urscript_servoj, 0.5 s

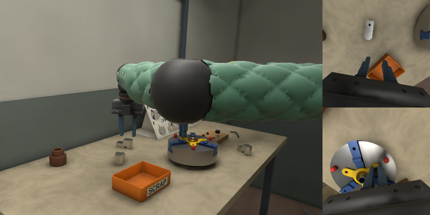R joints 88 19 -95 94 -93 85 -168, 769 93 106, 0 0 -100, 89 -45 0, 10. L joints 91 52 -93 92 90 -87 -19, 850 351 150, 0 0 -100, -87 -50 0, 35. Torso joints 686. Base. Camera 208 1048 451, 57 -80 -21, -81 -59 5
servoj([1.5417, 0.3268, -1.6505, 1.6402, -1.6185, 1.4819, -2.9307]) # right
rq_move(231) # right
servoj([1.5912, 0.9032, -1.6309, 1.6118, 1.5759, -1.5196, -0.3398]) # left
rq_move(175) # left
set_torso([0.686])
set_base([0.000, 0.000, 0.0000])

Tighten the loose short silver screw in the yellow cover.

servoj([1.5277, 0.3260, -1.6381, 1.6349, -1.6239, 1.4933, -1.9274]) # right
rq_move(255) # right
servoj([1.5880, 0.9028, -1.6323, 1.6115, 1.5737, -1.5158, -0.3396]) # left
set_torso([0.689])
